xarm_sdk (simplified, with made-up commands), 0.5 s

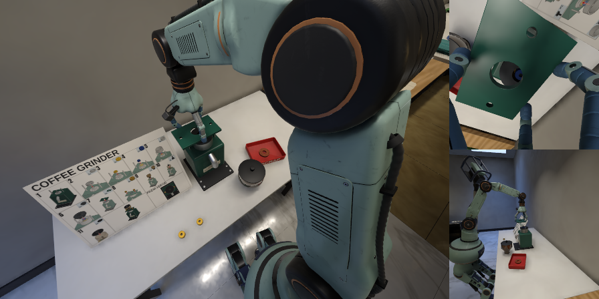R 464 133 1044, 0 -1 -100, 97 23 0, 97, tips 0 -77 145, 38 26 147, -39 26 146. Base. Head -22 53. Camera 44 182 1452, 55 -22 -80, -37 -93 0
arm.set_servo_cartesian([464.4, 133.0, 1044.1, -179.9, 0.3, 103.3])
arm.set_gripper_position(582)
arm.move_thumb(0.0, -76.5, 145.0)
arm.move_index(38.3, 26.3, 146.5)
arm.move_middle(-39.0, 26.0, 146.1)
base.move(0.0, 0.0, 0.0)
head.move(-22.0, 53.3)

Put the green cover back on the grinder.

arm.set_servo_cartesian([505.1, 109.8, 1009.1, -180.1, 0.6, 103.2])
arm.set_gripper_position(491)
arm.move_thumb(0.0, -56.1, 148.3)
arm.move_index(33.3, 10.3, 144.5)
arm.move_middle(-36.6, 13.2, 144.8)
base.move(-0.1, -0.1, 0.0)
